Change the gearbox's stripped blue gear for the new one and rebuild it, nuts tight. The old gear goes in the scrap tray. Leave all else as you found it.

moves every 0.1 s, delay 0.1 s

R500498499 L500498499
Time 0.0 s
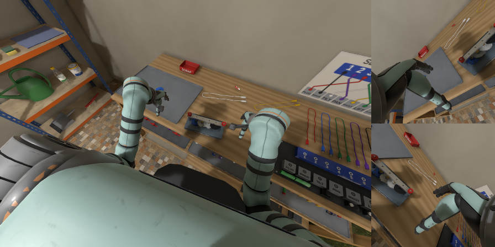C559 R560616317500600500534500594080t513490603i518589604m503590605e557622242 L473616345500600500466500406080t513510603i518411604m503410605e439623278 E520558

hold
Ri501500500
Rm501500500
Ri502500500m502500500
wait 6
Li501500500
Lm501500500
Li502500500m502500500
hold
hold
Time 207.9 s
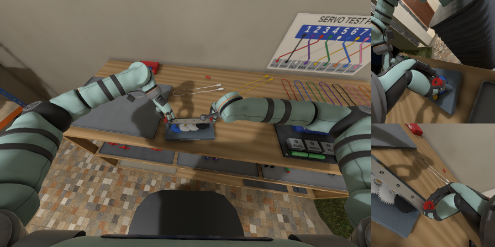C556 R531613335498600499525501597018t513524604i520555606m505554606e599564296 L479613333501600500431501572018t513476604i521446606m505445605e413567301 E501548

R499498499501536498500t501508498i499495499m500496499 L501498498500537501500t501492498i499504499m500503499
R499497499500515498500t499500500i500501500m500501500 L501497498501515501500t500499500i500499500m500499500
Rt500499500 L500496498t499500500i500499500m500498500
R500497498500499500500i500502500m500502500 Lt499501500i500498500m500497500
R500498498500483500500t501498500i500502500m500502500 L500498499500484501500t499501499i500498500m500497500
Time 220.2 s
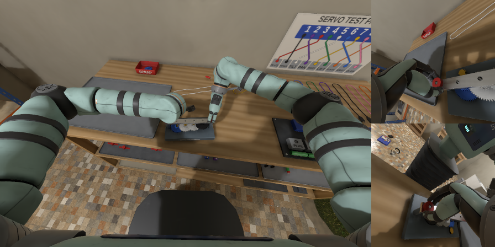C556 R531614335500600500458500409022t513520604i520555606m505555605e585562303 L479613333500600500555500417021t513479605i520445606m506445606e419559305 E501548

Rt500503499i499497499m500499499 Lt501484495i499508497m499507496
Rt501510498i499492498m500496498 Lt502481494i498509497m499509496
Rt501514497i499491498m500495498
Ri499492498 Li498510497m500509497
Rm500494498
Ri498492498
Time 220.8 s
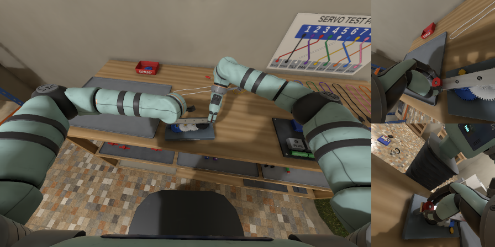C556 R531614335500600500458500409019t513522604i521554606m505555605e585562303 L479613333500600500555500417018t513477604i520445605m505446605e419559305 E501548

Rt501513497
Rm499493497
Ri499491497
Rt501514496
L500498499500501500500
R500499500501516500500t500515496 L500499499500516500500
R500499500501538500500i498491497 L500499499500538500500
R501499499500550500500t501516495i498489496m500493497 L500499498500550500500
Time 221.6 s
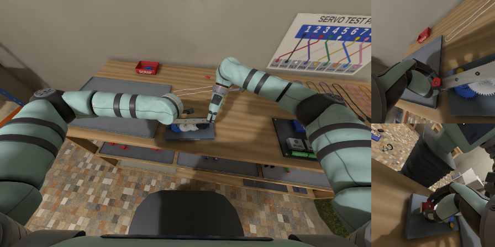C556 R531614335501600500435501424018t512523604i521554605m505554604e591564301 L479613333500600500530500405018t514477604i520446605m505446605e412564302 E501548

R501499499500554501500t502517495e539502478 L500499498500554499500
R501499500500554501500i498490497m500492497 L500499499500554499500
R501498500500554501500 L500499499500554499500
R501499500501554500500 L500499498500555499500
R501499499501554500500 L499499498500555499500
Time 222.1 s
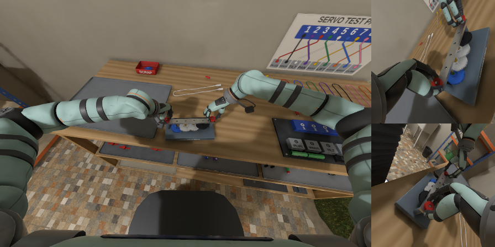C556 R531614336502600499401502517018t512523604i521554605m505554604e610561289 L479614333499600499434499425018t514476604i520445605m505445605e395564291 E501548

R501499499501554501500 L499499499500554499500t500483495
R501499498500553501500 L500499500500553499500
R500499498501553501500 L500499499500553499500
R500499499501554500500 L500499499499554499500
R500499499501555500500 L500499499499554500500
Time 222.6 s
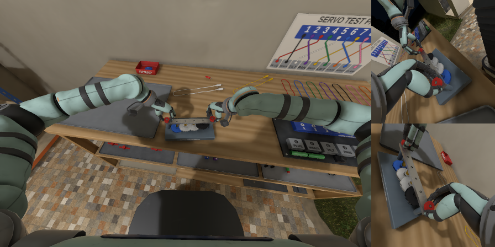C556 R531614335500600498463502593018t511524604i521554606m505554605e610560289 L479614334500600500402500518018t513476604i520445605m505445605e400564295 E501548

R500499499501555500500t504516495i497488496 L500499499499554500500
R500499499501554499500 L500498499500553500500
R500498499501553498500t503514496i498490497m500493498 L500498499500553500500t501485495i499509497
R500497499501537499500t501507498i499495499m500497499 L500498499500537501500t500493498i500504499m500504498
R499496499500515499500t499501500i501500500m500501500 L501497499500515501500t500501500i500499500m500499500
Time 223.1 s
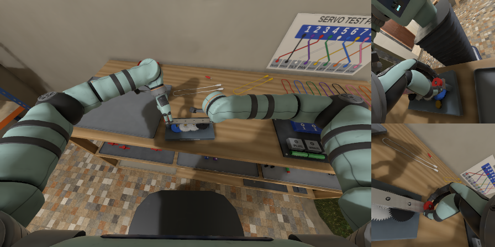C556 R531614335498600500552501585018t512522604i520553605m505553605e592560300 L479614333501600499456501590018t513477604i520445605m505445605e420563305 E501548

Rt499500500i500502500m500502500 L500496498
Rt500499500i500503500m500502500 Lt500501500i499498500m500498500
R500498499500484500500t500499500i500503500m500502500 L500498499501484501500t500501500i500498500m500498500
R500499499500461500500t500497500i500504500m500504500 L500499499500461501500t500503500i500496500m500496500
R501499498500449500500t500495500i500507500m500506500 L500499498500449500500t500505500i500495500m500494500
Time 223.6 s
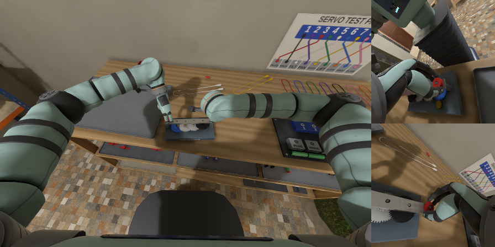C556 R531614335499600499530501595025t512520604i521557606m505557605e597563297 L479613333499600500435500576025t513480604i520442605m505442605e415564302 E501548

R501498498501446500500t501495500i499505500e537501474 L500498498501446500500
R500498499501446501500t501498500m501503500 L499498499500446499500m500497500e462497479
R500499499500446501500 L499499500500446499500t500501500
R501499499500446501500 L499500499501446499500
R501498500500446501500 L500499499501446499500
